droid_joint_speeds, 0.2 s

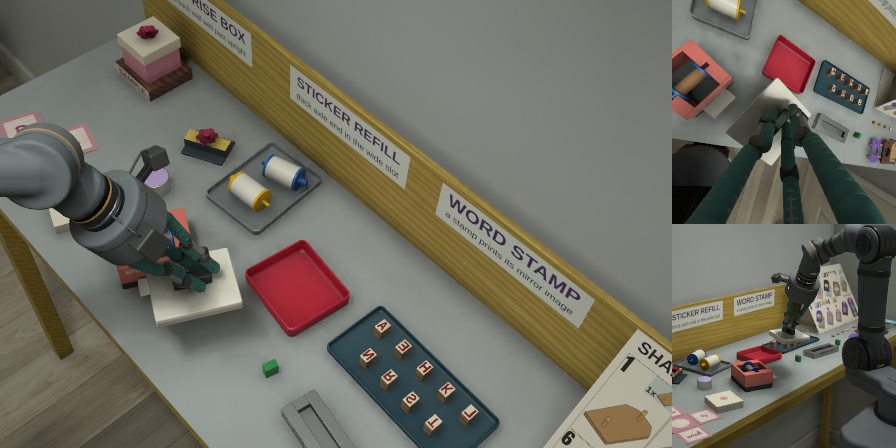R joints 23 -5 -6 116 -18 47 89, 559 -200 985, 45 -21 -87, 78 -39 50, 21. Torso joints 622. Base. Camera 246 -733 1884, 45 41 -79, 73 -69 5

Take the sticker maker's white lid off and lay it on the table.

[0.08, -0.01, 0.02, -0.04, 0.06, 0.01, -0.11, 0.91, 0.000, 0.000, 0.000, 0.00]
